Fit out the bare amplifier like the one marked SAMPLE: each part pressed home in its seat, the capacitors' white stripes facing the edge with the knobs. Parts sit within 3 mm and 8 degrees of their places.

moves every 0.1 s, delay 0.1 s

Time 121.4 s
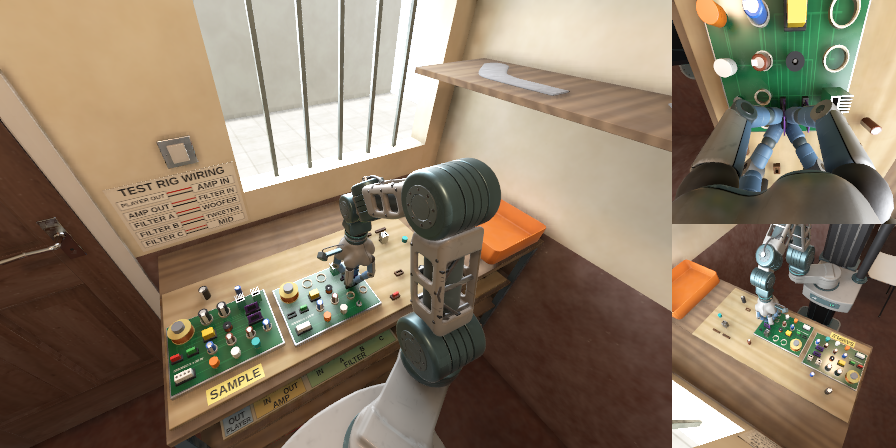C542 R511665375499600499533502595009t500486655i514500656m500515657r486500656e535557324

hold
R497505499t500517491i472500482m500471481r527500482
R498499500t500514492i476500485m500475484r523500485
R499498501t500513494i479500488m500478487r521500488
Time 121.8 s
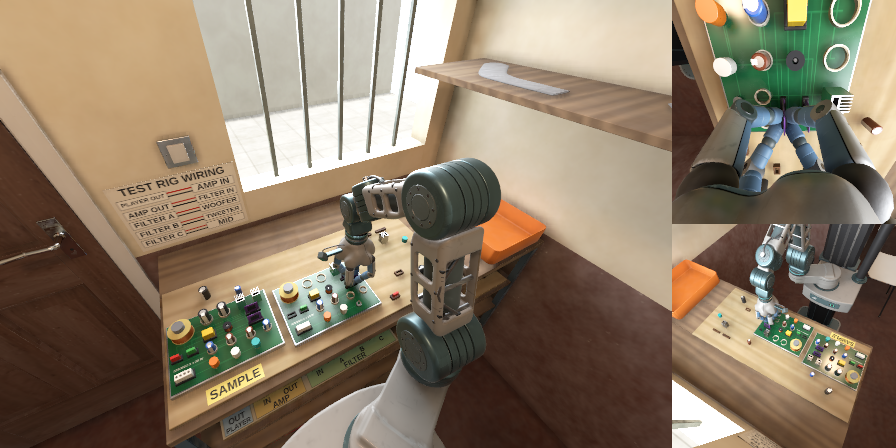C542 R511664375500600498532502595009t500486655i514500656m500515657r486500656e536557323

R500498501t500512494i480500489m500480489r518500489
R500497500t500511495i482500490m500482490r517500491
Rt500507497i488500494m500489494r510500495
R500498500
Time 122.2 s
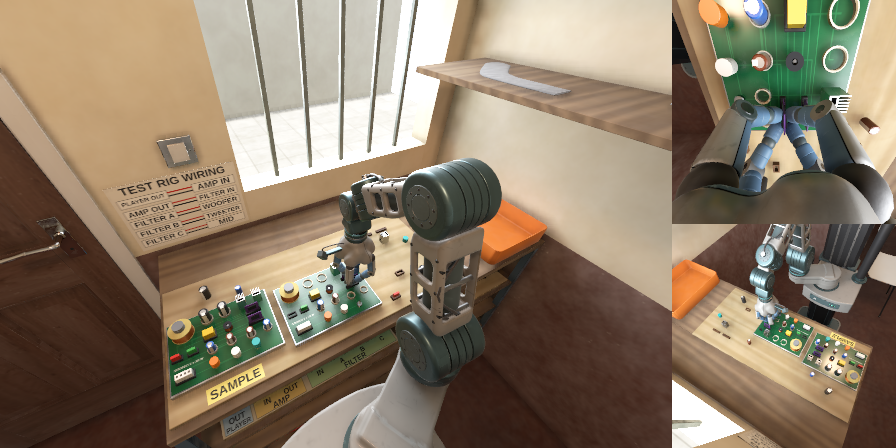C542 R511663375500600498532502595010t500485656i515500657m500515657r486500656e536556323

Rt500507497i488500494r509500495
Rt500507497i489500494m500490495
hold
Rr509500496
hold
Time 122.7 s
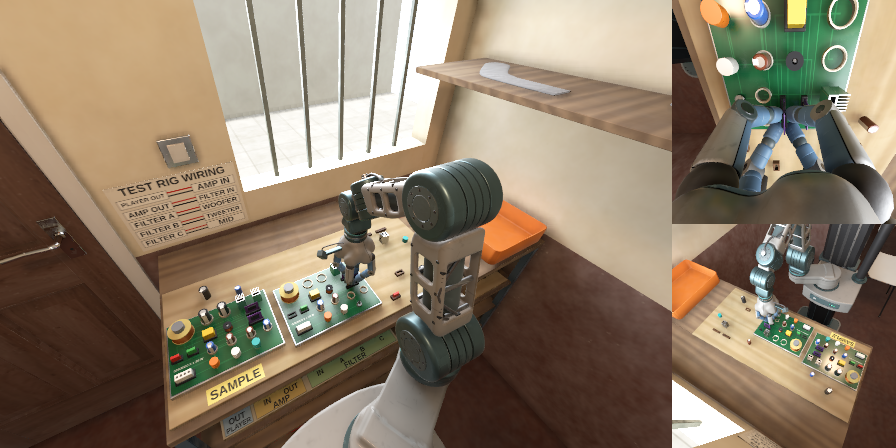C542 R511663375501600498532502595011t500485657i515500657m500515657r485500656e536556322

hold
R500501500
hold
hold
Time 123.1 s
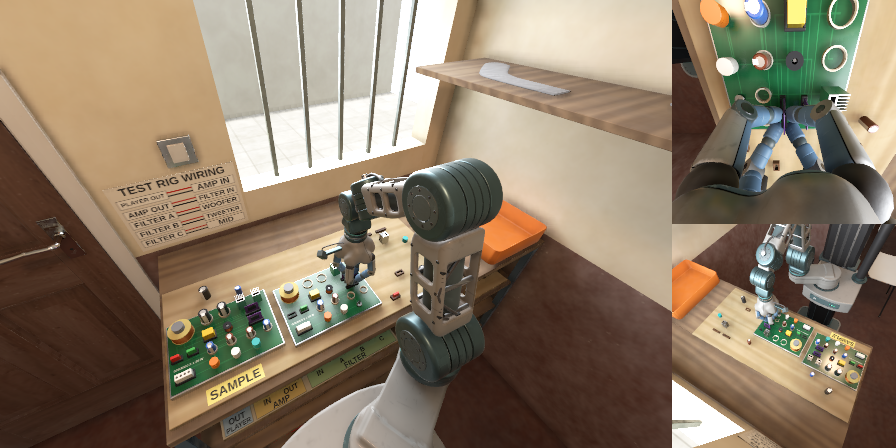C542 R511663375501600498532501595011t500485657i515500657m500515657r485500657e536556323

hold
R500498500
R500496500
R500494500
R500493500
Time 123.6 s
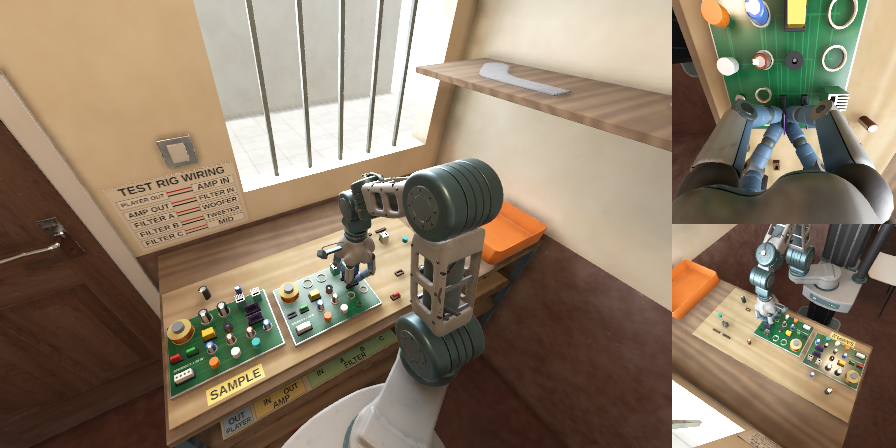C542 R511662375501600498532502595011t500485657i515500657m500515657r485500657e536556322

R500495500m501491496r508499496
hold
hold
R500490500
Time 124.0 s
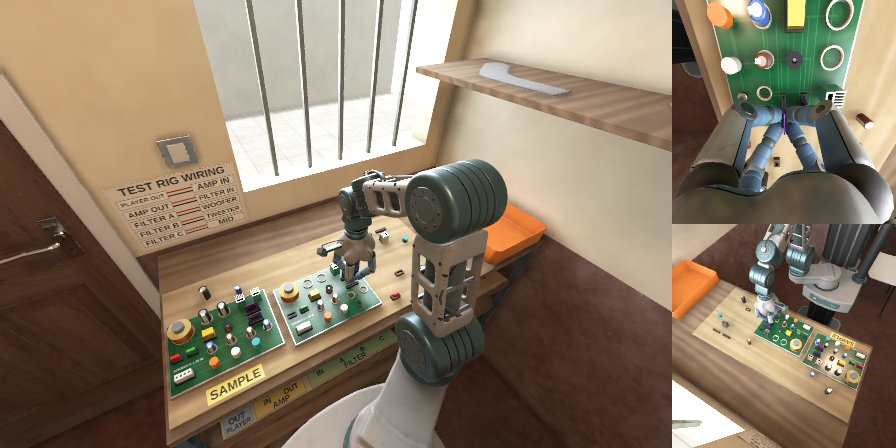C542 R511660375501600498532501595011t500485657i515500657m500515657r485500657e536556321

R501479502
R505475510
R510478521500500500500i488499494m501490495r509499496
R518487540t500508496i486499493m501488494r510499495
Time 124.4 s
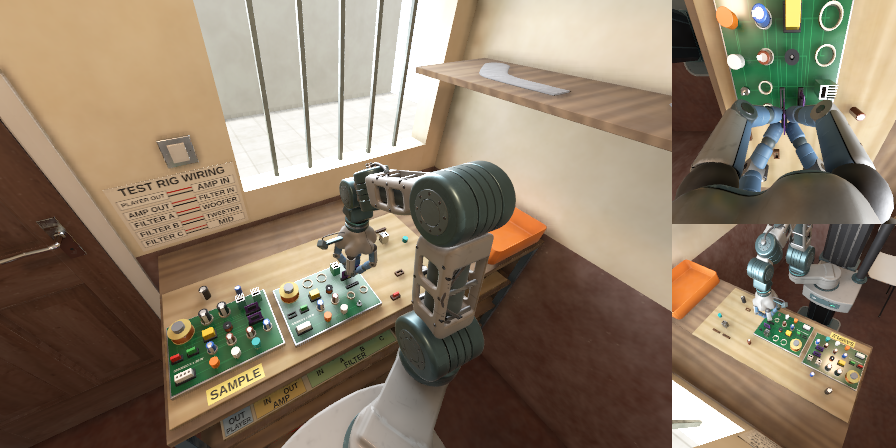C542 R513652378500600499532501595011t500485657i515500657m500515657r485500657e538555320

R525496555501501500500i488499494m501490495r509499496e500512537
R529501565i486499493m501489494r510499495
R532502567t500509495i485499492m501487493r512499494
R531507568502500500500t500510495i484499492m501486493r512499494
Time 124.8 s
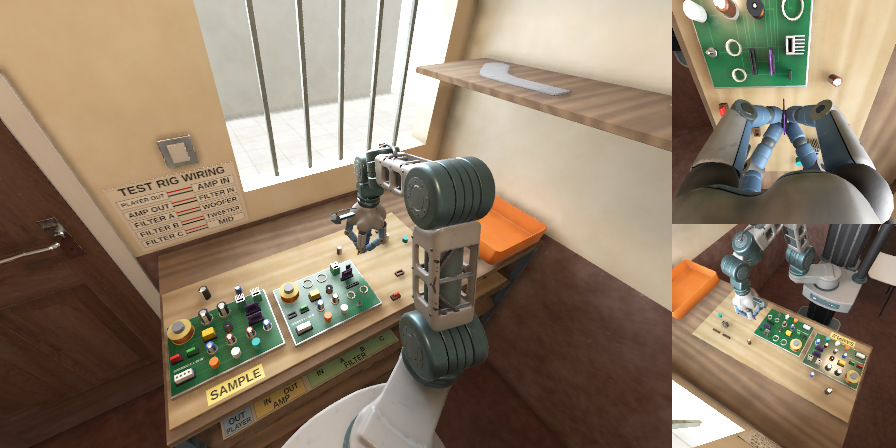C542 R522650397500600499533501595011t500485656i515500657m500515657r485500657e537560332

R530514568i484499491m501487493r512499493
R531523566502501500500i484499491m501487493r512499493
R529530562502501500500
R522527548
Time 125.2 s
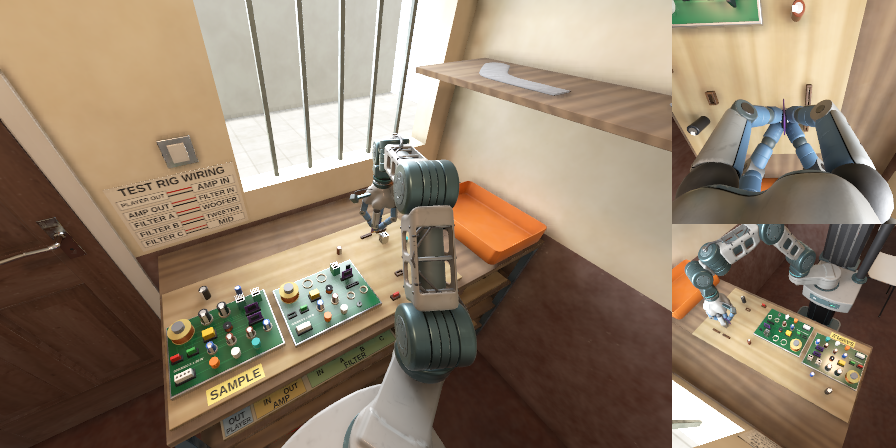C542 R535655425500600499533501594011t500485656i515500657m500515657r486500656e538574356

R513519532
R505509515
R501503505i484499491m501487493r512499494
R500500501t500508496i486499493m501489495r509499496
